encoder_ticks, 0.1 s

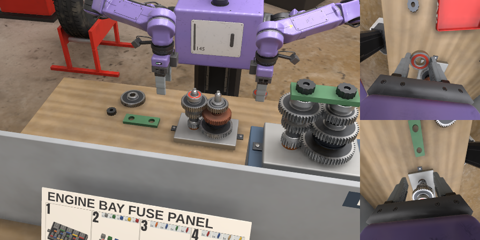R joints 129 38 73 99 -22 -115 7, 467 -135 986, 0 -1 -100, -100 3 0, 66. L joints 144 50 56 121 -26 -100 -2, 398 179 937, 0 0 -100, 100 -3 0, 48. Torso joints 597. Base. Camera 1388 95 1662, -74 -14 -66, -18 98 -1
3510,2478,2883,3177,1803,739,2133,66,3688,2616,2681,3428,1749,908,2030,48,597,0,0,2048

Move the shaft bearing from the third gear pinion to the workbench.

3522,2368,2897,3088,1850,731,2158,66,3638,2713,2622,3530,1595,971,2024,38,597,0,0,2048
